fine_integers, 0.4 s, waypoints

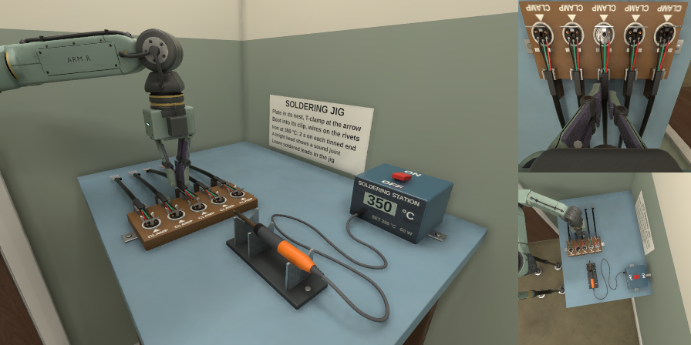R 549 163 56, 0 0 -100, -100 8 0, 10. Base. Camera 325 -343 283, 62 68 -38, 74 -68 0
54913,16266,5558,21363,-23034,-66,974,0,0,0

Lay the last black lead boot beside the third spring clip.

55113,16406,4370,21348,-23017,-52,2514,9,20,-3
